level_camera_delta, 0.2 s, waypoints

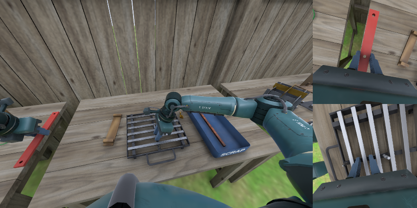R 2 464 315, -30 95 -7, -21 0 98, 26. L -475 386 271, -8 91 41, 98 0 21, 28. Base. Head -13 40. Camera 522, 0 64 76, 100 0 0

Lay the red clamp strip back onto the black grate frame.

R500489499500500500500 L513499502500500500472 B500500500
